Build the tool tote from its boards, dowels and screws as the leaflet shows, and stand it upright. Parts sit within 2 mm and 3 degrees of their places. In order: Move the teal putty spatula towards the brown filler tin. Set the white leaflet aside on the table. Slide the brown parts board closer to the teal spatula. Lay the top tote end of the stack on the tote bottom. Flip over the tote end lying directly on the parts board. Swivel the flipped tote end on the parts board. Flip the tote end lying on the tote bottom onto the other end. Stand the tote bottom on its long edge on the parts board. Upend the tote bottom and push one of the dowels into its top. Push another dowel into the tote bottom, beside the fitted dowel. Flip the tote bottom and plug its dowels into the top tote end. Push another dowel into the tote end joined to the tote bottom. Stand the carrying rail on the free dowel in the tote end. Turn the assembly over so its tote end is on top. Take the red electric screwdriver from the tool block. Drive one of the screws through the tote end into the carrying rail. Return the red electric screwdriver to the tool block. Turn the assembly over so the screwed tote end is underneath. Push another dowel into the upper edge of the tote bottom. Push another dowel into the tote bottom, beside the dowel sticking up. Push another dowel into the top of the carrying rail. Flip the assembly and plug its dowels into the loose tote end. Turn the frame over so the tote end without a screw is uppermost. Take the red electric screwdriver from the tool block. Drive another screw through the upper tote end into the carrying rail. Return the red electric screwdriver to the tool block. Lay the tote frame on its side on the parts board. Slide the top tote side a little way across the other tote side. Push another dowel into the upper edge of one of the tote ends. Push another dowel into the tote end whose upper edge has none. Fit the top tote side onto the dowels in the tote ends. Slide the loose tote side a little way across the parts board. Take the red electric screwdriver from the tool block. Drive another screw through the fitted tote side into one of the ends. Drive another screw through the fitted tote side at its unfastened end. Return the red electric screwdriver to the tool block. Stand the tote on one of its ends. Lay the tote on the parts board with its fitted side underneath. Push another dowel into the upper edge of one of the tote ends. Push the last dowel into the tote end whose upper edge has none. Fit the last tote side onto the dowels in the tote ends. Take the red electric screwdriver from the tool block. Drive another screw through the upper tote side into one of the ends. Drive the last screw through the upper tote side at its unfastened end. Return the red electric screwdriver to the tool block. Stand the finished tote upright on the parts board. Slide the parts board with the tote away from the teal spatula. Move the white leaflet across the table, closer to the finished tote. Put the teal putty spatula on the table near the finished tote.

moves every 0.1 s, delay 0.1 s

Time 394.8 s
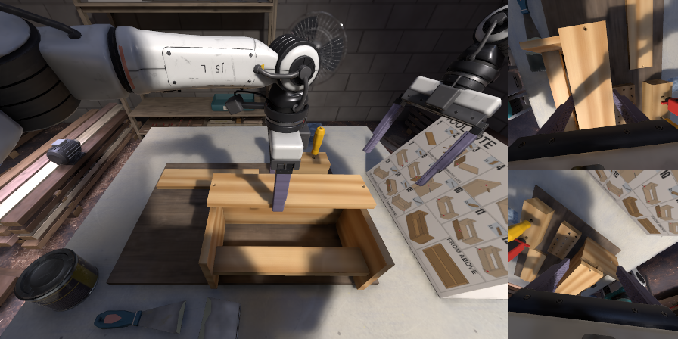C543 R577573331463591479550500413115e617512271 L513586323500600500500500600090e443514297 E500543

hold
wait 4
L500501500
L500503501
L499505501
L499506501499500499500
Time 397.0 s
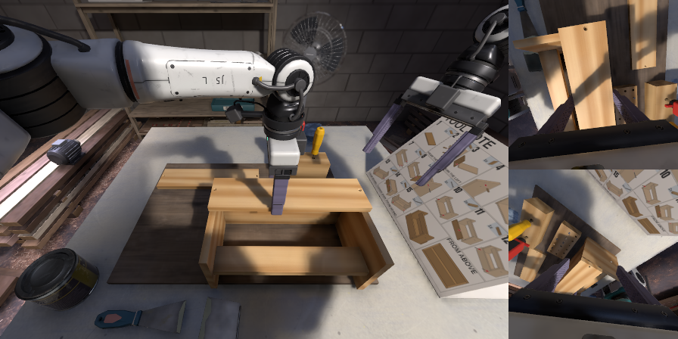C543 R577573331463591479550500413115e617512271 L513590324500600499500501600090e442517298 E500543

L500514500
L500515500
L500517500
L500517500
L500518500
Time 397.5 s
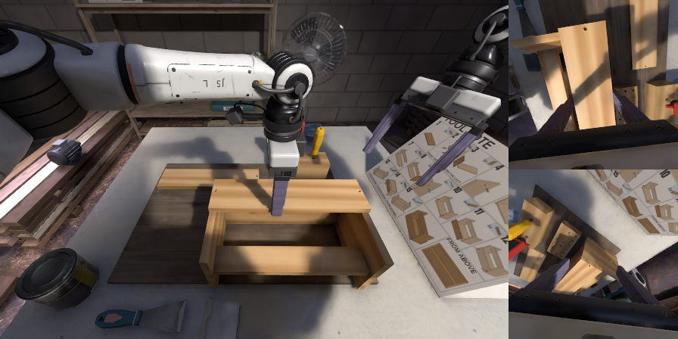C542 R577573331463591479550500413115e617512272 L513591324501600499500501600090e442517299 E500543

L500519500
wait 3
L500514500500500501522
L500510500
L500505500
L500501500
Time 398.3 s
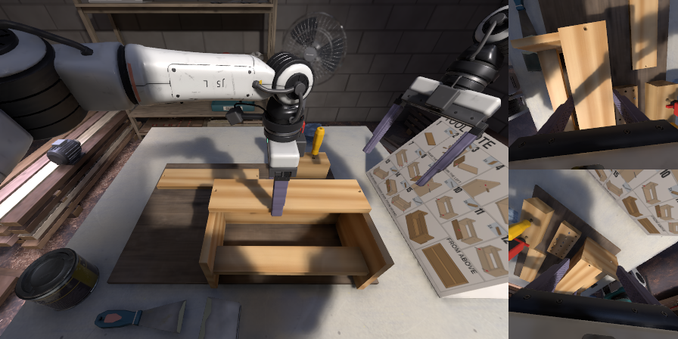C543 R577573331463591479550500413115e617512272 L513591324501600499500501600090e442517299 E500543

L500499500
hold
hold
hold
R496502504504497498460 L500494500
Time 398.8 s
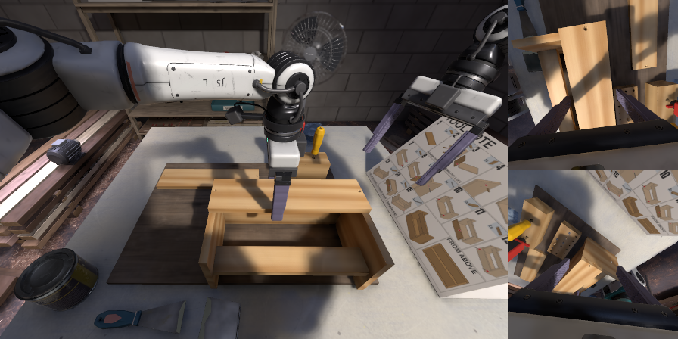C543 R577573331463591479550500413115e617512271 L513591323500600499500501600112e442517298 E500543

R491505509508494495460 L499487501
R485507515514491492460 L496479503500497499500
R479510521519488489500 L491475508500494499500
R476510524521486488500 L480479518499487498500
R476509525522485488468 L470488527497479497500
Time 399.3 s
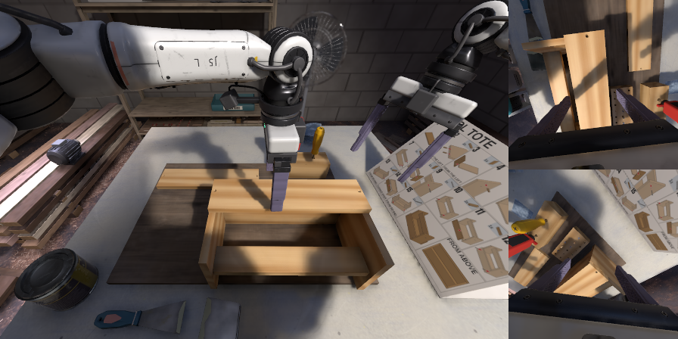C543 R571576337476597494562510422098e615509272 L511582325501600500496500600112e440513297 E500543

R475509526522485488500 L463494534497474497500
R475509526522485488500 L460497537497471496500e477501498
R475508525523486488500 L460501536498470496500
R475507525523486488500e489499510 L460505535499471497500
R474506525522485487500e487501513 L460513533501472498500
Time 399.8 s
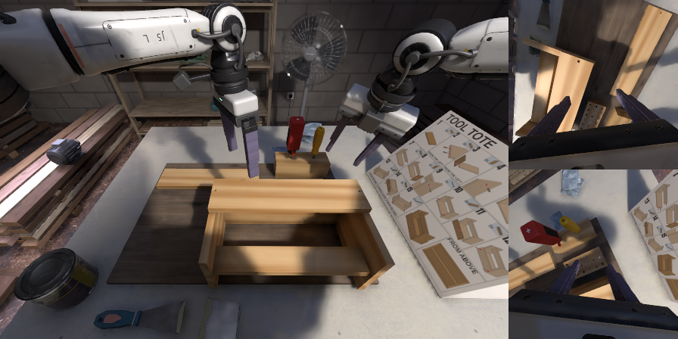C543 R557581351496595531584520450066e609504275 L491578343509600497449507586112e428514296 E500543

R474507525522485488500e484501514 L461522532503472498500
R473506525522485488500e485509516 L461531528505472499500
R473505525522486488500e485513518 L462537526506473500500
R474505524521486488500 L463543524507474501500
R476504521520487489500 L462546522508474501500
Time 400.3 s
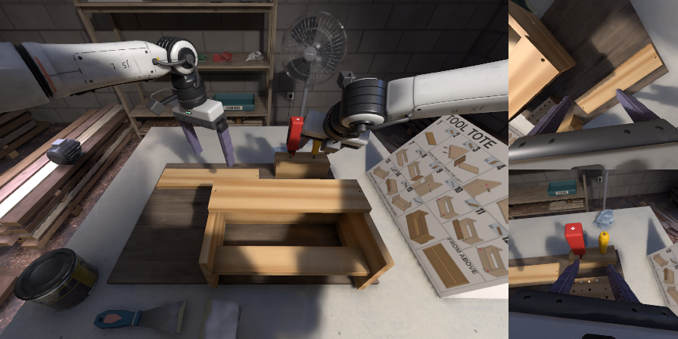C543 R542584365503574567598511484066e601507283 L469592359511599508412506547112e416520295 E500543

R481502515515490492500 L463546520509474501500
R488501510510494495500 L466542519508476501500
R495500505505497498500 L475531514506482501500
L484520509504489501500
R501500500 L493509504502495501500
